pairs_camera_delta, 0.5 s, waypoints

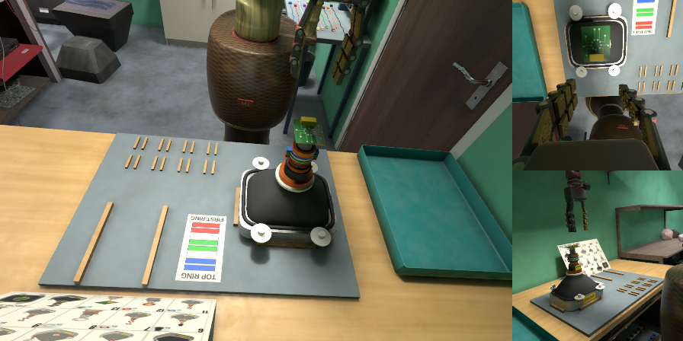R 115 -192 506, -10 65 75, -99 -8 -7, 70. Base. Camera 1400, 10 -65 -75

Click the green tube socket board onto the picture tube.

done
